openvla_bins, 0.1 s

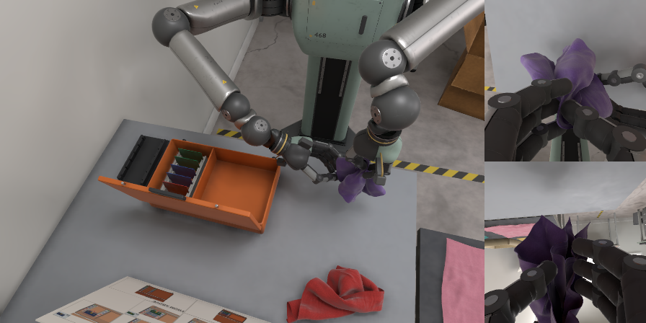R 241 25 875, 88 44 18, 30 -81 51, 15, tips 0 -17 145, 23 16 146, 0 15 147, -23 15 147. L 288 9 770, 12 43 90, -97 -14 20, 0, tips 0 5 142, 23 -3 144, 0 -12 147, -23 -4 144. Base. Camera 896, -9 -55 -83

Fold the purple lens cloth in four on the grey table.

129 128 128 128 128 128 29 128 128 128 128 128 128 128 128 128 128 128 128 128 128 128 128 128 128 0 128 128 128 128 128 128 128 128 128 128 128 128 128 128 128
